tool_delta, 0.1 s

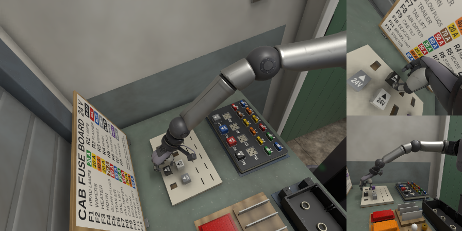R -160 666 302, 0 100 0, -94 0 -35, 23, tips 13 14 105, 12 64 105, 6 37 62, -9 34 56. Base. Camera 737, -15 77 63, 98 19 0

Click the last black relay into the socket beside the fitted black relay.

R500501502500500500500t500500500m500500499r500500500 B500500500
